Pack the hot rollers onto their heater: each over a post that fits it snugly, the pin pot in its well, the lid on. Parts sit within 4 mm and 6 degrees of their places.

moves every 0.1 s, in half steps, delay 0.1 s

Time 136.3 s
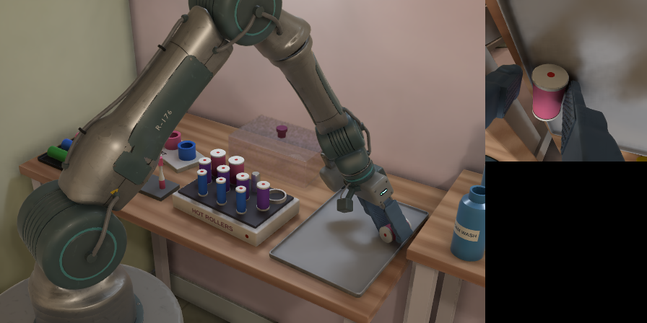C531 R574692501545589505453518586046e496560463

R498496499500500500462
hold
hold
R497490501
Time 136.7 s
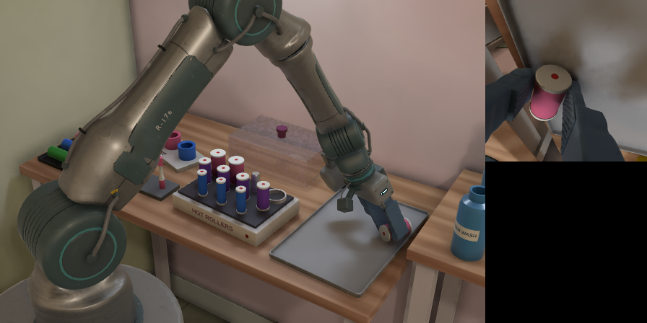C531 R574692501544589505453518586035e496560462

R496478499
R493460500
R489448502499502504500
R481440507498504511500
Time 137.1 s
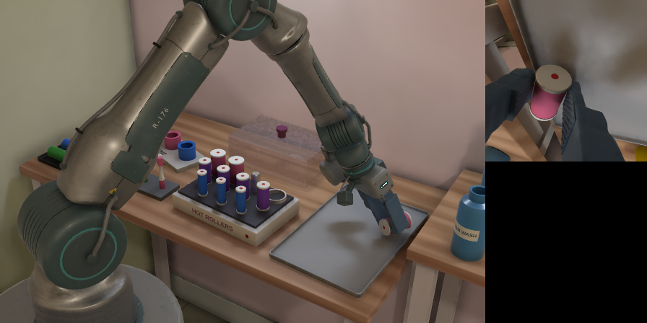C531 R573687501544589505453518586035e494558461

R471440512495506518500
R459446517496510526500
R448452520496512533500
R444458521496512535500
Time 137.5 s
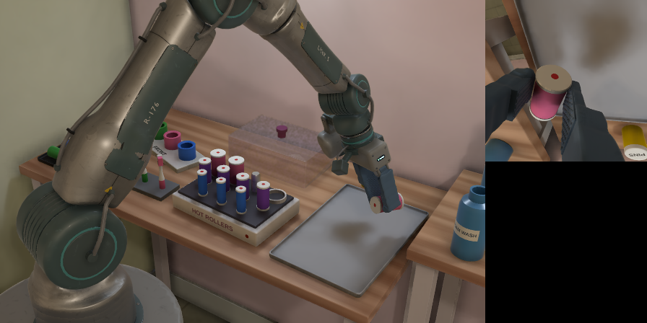C531 R567675504531595501456514589035e489553459

R443462522495510536500
R445468522496512536500
R443474522495512535500
R445476521495512535500
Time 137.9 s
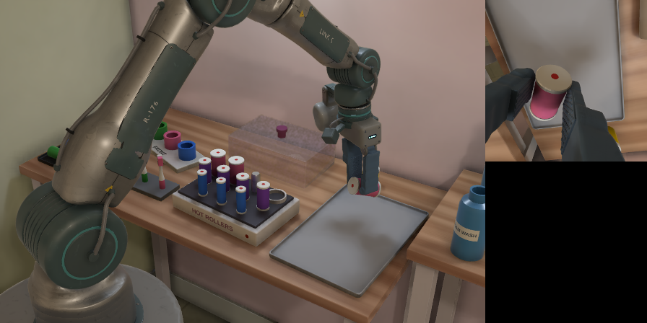C531 R556668509506600496461506592035e488553460

R443478522496512535500
R444480521494512536500
R446482520493512536500
R446484521494512536500
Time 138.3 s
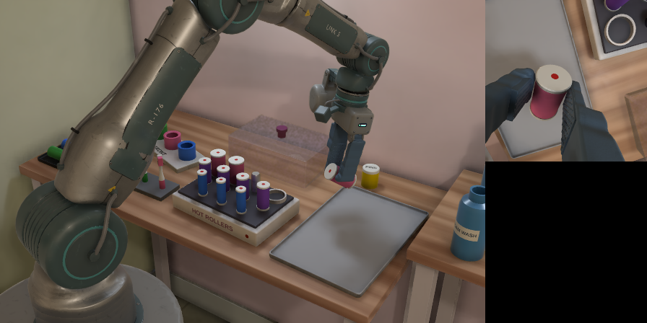C531 R544664514481598493468500595035e490556464

R445484520494512536500
R444484520495512536500
R444486521496512536500
R444488522495514534500
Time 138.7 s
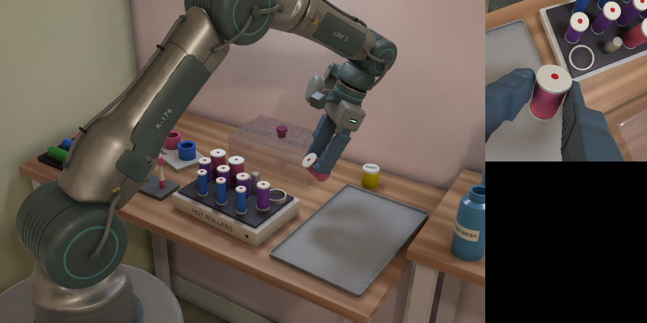C531 R533661519456589492476497597035e494562468

R445490523496512534500
R446490523496512536500
R446490524495512536500
R447492523495512536500
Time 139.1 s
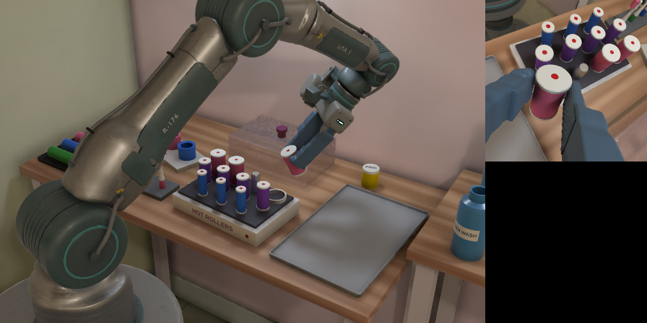C531 R521659524434575494486495599035e498568471

R445494524496512536500
R446498523495512536500
R449500524496512534500
R454502522497512532500
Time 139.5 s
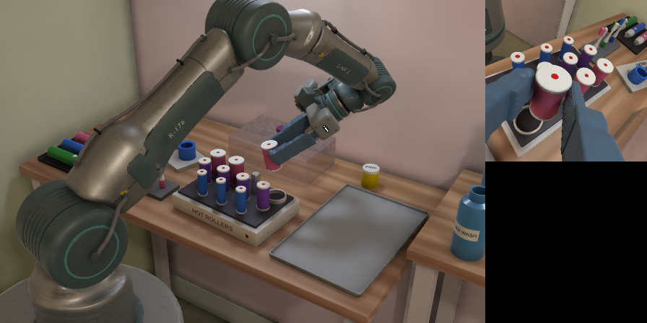C531 R510658529417556498496497600035e501574475

R461506517496510526500
R473506511497506516500
hold
hold
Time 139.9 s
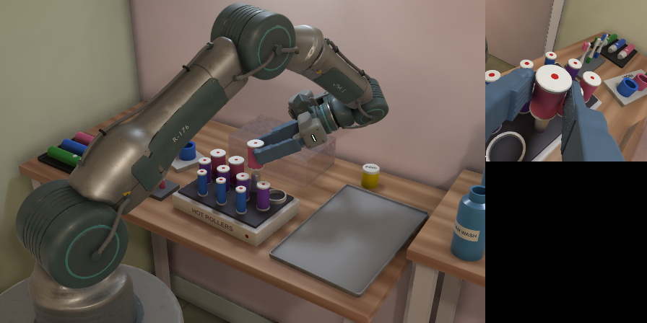C531 R504660533409542502502499600035e503580478

R498496498
R498498498500500500500
hold
hold
